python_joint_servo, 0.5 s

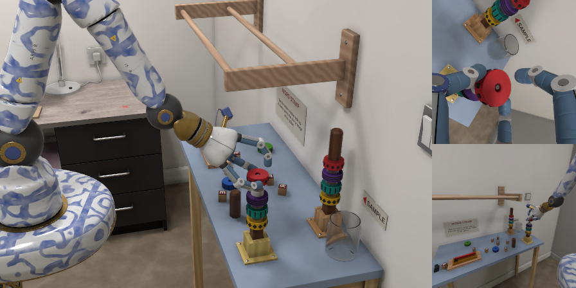R joints -16 15 -10 137 -4 -25 68, 560 60 227, 79 9 -61, 39 -84 38, 45, tips 0 -34 147, 20 12 144, -29 18 147. Torso joints 533. Base. Camera 492 -912 799, -2 89 -46, 100 2 -1
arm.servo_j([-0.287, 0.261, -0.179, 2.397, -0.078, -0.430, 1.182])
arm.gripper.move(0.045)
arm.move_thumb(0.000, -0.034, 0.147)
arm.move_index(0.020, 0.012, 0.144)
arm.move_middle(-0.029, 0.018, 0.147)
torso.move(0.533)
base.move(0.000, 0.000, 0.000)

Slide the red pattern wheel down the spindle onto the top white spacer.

arm.servo_j([-0.283, 0.297, -0.175, 2.403, -0.076, -0.472, 1.184])
arm.gripper.move(0.030)
arm.move_thumb(0.000, -0.026, 0.145)
arm.move_middle(-0.023, 0.008, 0.144)
